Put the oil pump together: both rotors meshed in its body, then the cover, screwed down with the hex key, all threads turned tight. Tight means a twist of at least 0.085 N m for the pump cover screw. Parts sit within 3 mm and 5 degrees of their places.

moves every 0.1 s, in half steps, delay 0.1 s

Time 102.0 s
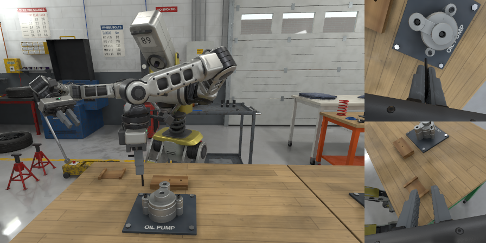C515 R402552427568564464453500412020e356532517 L473571372500600500518500402005e530499412

L503512496
L500506500500498500500
hold
hold
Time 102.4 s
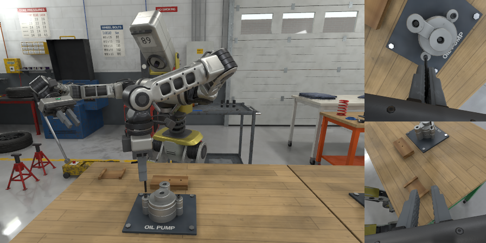C515 R402552427568564464453500412020e356532517 L474574371500600500527500404005e531500411

L500506500
L498512500
L500512500
L500506500
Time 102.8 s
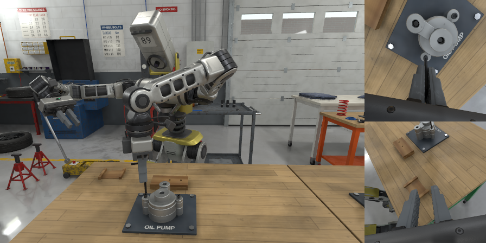C515 R402552427568564464453500412020e356532517 L474575371500600500527500404005e531501411

L500506500
L500508500
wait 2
L500504500
L500500500
L500502500
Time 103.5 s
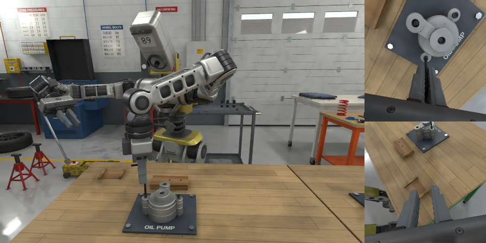C515 R402552427568564464453500412020e356532517 L474576371500600500527500404005e531501411

L500502500500502500500
L500502500500508500500
L500502500500516500500
L500502502500526500500e509518493
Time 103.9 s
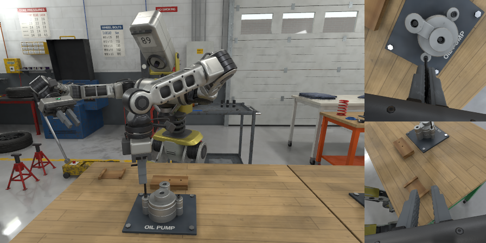C515 R402552427568564464453500412020e356532517 L474576371500600500523500403005e531501411

L500502502500534500500
L500502502502538500500
L500502502500538500500
L500502502500538500500
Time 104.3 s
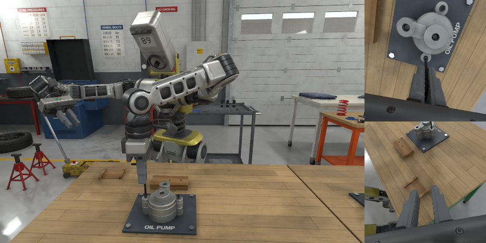C515 R402552427568564464453500412020e356532517 L474576371500600500501500400005e532504410

L500502500500538500500
L500500500500536500500
L500500500500536500500
L500498500500536500500
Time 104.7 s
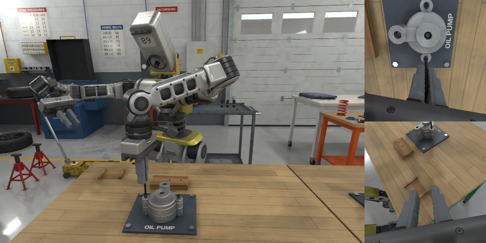C515 R402552427568564464453500412020e356532517 L474576371500600500469500405005e533505410

L500500500500534500500
L500502500
L500504500
L500504500500498500500
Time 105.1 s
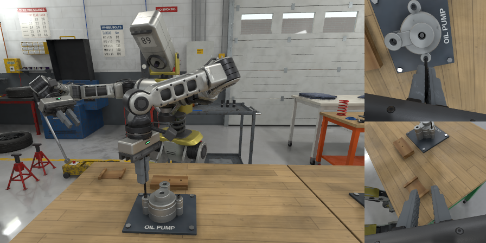C515 R402552427568564464453500412020e356532517 L474576372500600500452500412005e533506409

hold
L500502500500498500500
hold
L500502500500504500500
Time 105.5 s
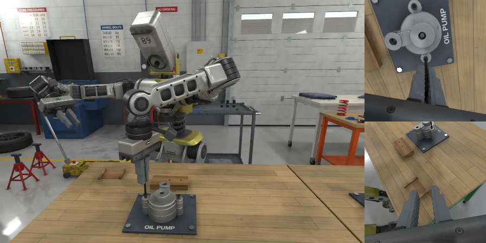C515 R402552427568564464453500412020e356532517 L474577372500600500453500412005e533506409

L500502500500524500500
L502502500500548502500
L502502502500576502500
L502502502500600500500
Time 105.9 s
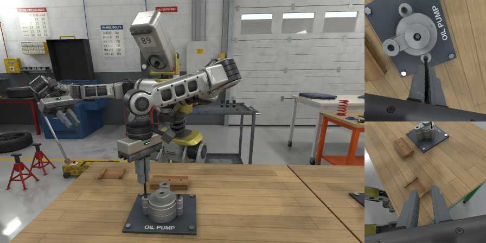C515 R402552427568564464453500412020e356532517 L474577372500600500432500427005e534507409

L502502500500610500500e506508499
L504502501500612500500
L502502498500612502500
L502502498500612502500
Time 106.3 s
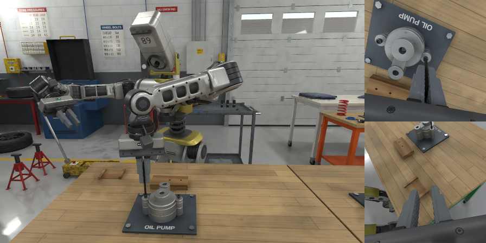C515 R402552427568564464453500412020e356532517 L475577372500600500400500500005e536509409

L503502496500612502500
L501502496500612502500e504506499
L501502496500612502500
L499502496498612502500
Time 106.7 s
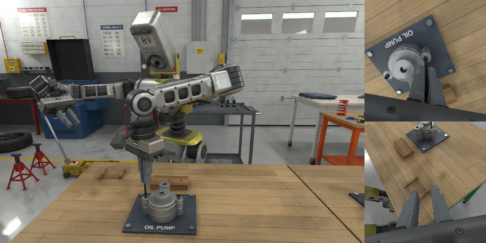C515 R402552427568564464453500412020e356532517 L476577372500600501434500575005e537511408

L499502496500612502500
L497502495500612502500
L497502495500612502500
L497502495500612502500e500502500
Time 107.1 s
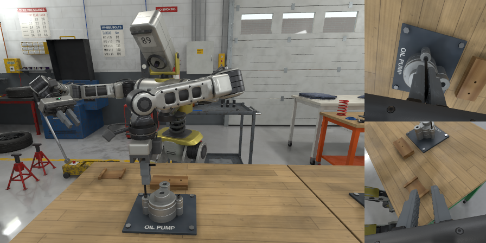C515 R402552427568564464453500412020e356532517 L476577371501600500513500599005e537514408

L494502497500612502500
L494500497500612500500
L494500499502612500500
L494500499502612502500
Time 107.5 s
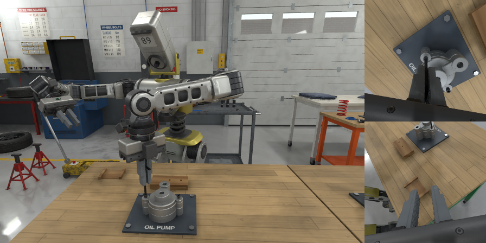C515 R402552427568564464453500412020e356532517 L476577370501600500583500556005e537515407

L494500501500612502500
L494500501500612500500
L494500503502612500500e496502499
L495500503502608500500
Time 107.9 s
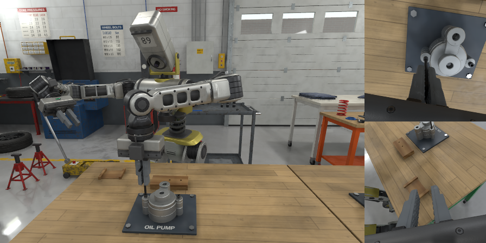C515 R402552427568564464453500412020e356532517 L475577370500600500597499474005e537517407

L495500503500588500500
L497500504500564500500
L498500502502534500500
L500500502502512500500
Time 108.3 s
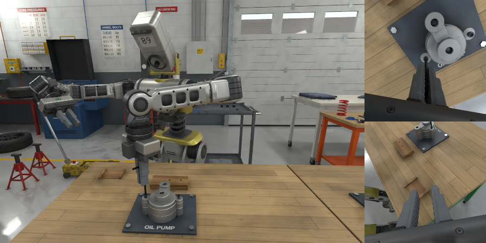C515 R402552427568564464453500412020e356532517 L474577370500600499566499425005e536518407

hold
hold
L500494500502498500505
L500488500502494500500
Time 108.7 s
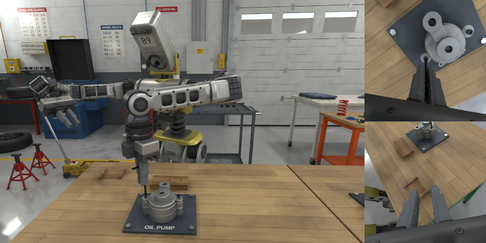C515 R402552427568564464453500412020e356532517 L474577370500600500564500423005e536518407

L500490500500476500500
L500496500498454500500
L502500498500426500500
L505500497500402502500e506490503
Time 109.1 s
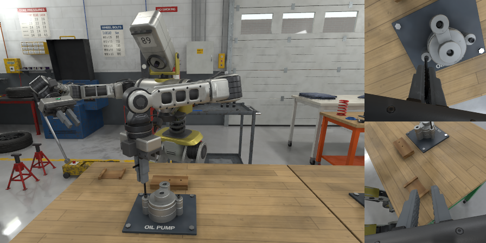C515 R402552427568564464453500412020e356532517 L474575371500600500581500442005e536517407

L504500499500394502500
L504500501500394500500
L504500501500392500500
L504500501500392500500
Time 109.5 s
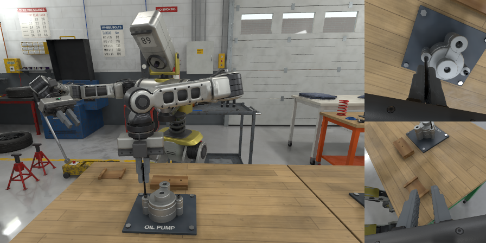C515 R402552427568564464453500412020e356532517 L475575370500600500598500518005e537516407

L504500503500392500500e502488502
L504500503500392500500
L502498502500392500500
L502500502500392500500
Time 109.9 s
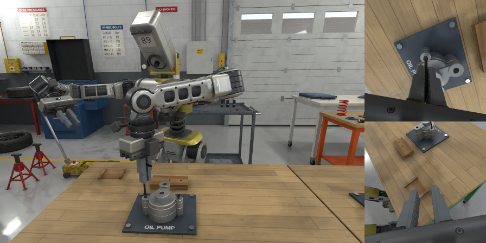C515 R402552427568564464453500412020e356531517 L476575371500600500554500584005e537514408

L501500504500392500500
L499500504500394500500e499486504
L499500504500394500500
L497500504500392500500
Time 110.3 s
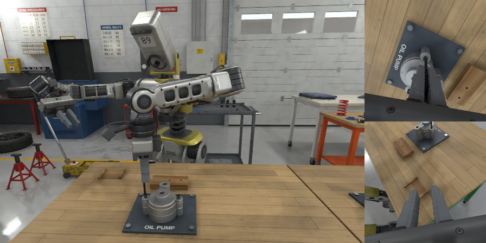C515 R402552427568564464453500412020e356532517 L476575371500600500476500597005e537512408

L497500504500392500500
L497500504500392500500
L495500503500392500500e495486503
L496500501500392500500
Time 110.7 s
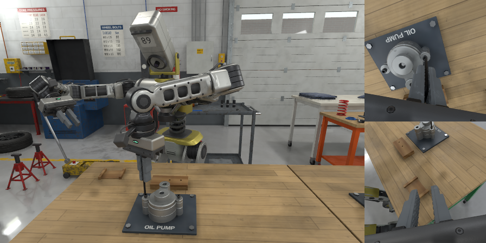C515 R402552427568564464453500412020e356532517 L475575372500600500412500548005e537511408

L496498499500392500500
L496500499500392500500
L496500499500392500500
L498500498500394500500e491484505
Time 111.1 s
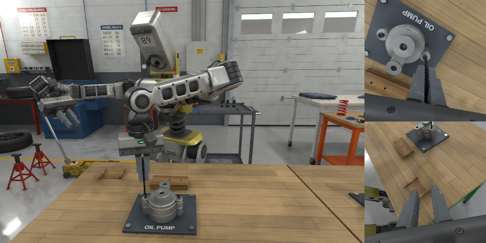C515 R402552427568564464453500412020e356531517 L474575372500600500405500468005e535508409

L498500498500394500500
L496498497500396500500
L498500498500414500500
L500500498500438500500
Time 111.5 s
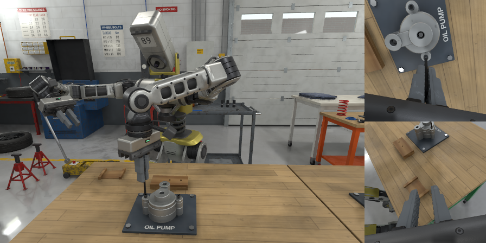C515 R402552427568564464453500412020e356532517 L474575372500600500455500411005e534505410

L500500498500468500500
L500500500500490500500
L500500500
hold
